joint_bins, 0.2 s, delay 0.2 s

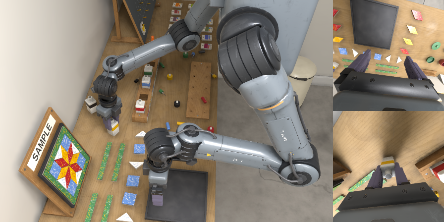R joints 23 2 -31 60 -48 -72 -75, 462 -57 58, 0 0 -100, -48 -88 0, 35. L joints -36 7 -1 136 28 -100 -23, 220 290 209, 0 0 -100, 0 100 0, 94. Torso joints 696. Base. Camera 146 804 1119, 7 -67 -74, -99 -11 0

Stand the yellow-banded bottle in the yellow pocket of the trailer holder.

124 124 145 140 112 111 135 0 128 128 128 128 128 128 128 255 128 128 128 128
